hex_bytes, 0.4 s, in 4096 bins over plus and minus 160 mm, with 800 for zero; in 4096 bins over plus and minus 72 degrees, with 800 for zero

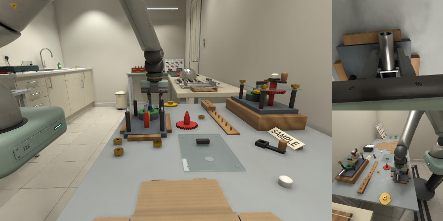R -49 197 719, -1 100 2, 100 0 3, 32. Base. Camera 1029, 0 28 96, 100 1 0

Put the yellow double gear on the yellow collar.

8D085A61B7FB8018C1A38800800800
